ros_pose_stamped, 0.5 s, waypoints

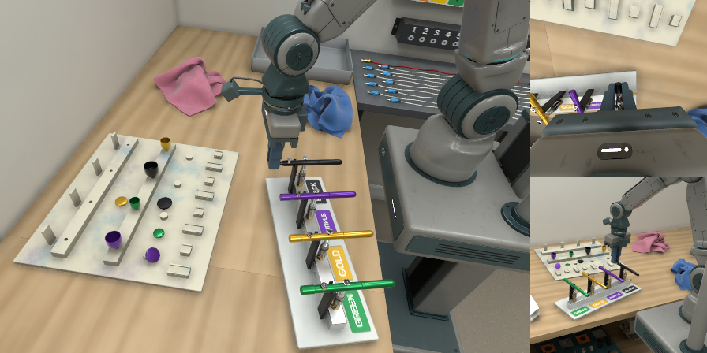R 449 161 910, 0 1 -100, 26 -97 -1, 12. Base. Camera 441 654 1341, 3 -72 -70, -99 -13 9
pose: {position: {x: 0.4487, y: 0.1613, z: 0.9096}, orientation: {x: -0.991, y: -0.132, z: 0.000, w: 0.006}}
gripper: {position: 0.0119}
base: {forward: 0.0000, left: 0.0000, turn_left: 0.000}

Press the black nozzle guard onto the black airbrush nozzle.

pose: {position: {x: 0.4376, y: 0.1583, z: 0.9101}, orientation: {x: -0.992, y: -0.125, z: 0.000, w: 0.002}}
gripper: {position: 0.0000}
